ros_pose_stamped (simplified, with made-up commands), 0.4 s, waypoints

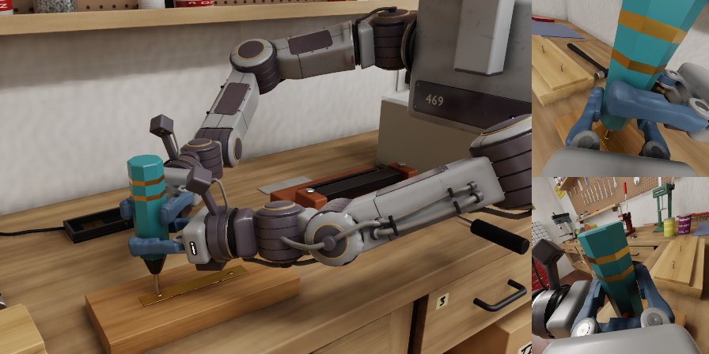R 579 -122 166, 77 64 0, 64 -77 -1, 38. L 577 -127 125, 63 -76 -17, -77 -64 1, 43. Base. Camera 795 450 446, -53 -76 -37, -82 57 0
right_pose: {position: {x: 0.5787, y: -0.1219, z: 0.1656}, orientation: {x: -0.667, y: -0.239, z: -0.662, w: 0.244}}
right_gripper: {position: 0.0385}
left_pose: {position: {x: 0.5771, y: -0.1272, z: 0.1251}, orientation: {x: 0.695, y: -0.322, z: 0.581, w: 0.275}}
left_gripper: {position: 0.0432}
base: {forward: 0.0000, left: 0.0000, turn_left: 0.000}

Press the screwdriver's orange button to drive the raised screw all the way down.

right_pose: {position: {x: 0.5778, y: -0.1214, z: 0.1596}, orientation: {x: -0.668, y: -0.240, z: -0.661, w: 0.243}}
right_gripper: {position: 0.0302}
left_pose: {position: {x: 0.5767, y: -0.1267, z: 0.1233}, orientation: {x: 0.695, y: -0.322, z: 0.582, w: 0.275}}
left_gripper: {position: 0.0386}
base: {forward: 0.0001, left: 0.0000, turn_left: 0.000}
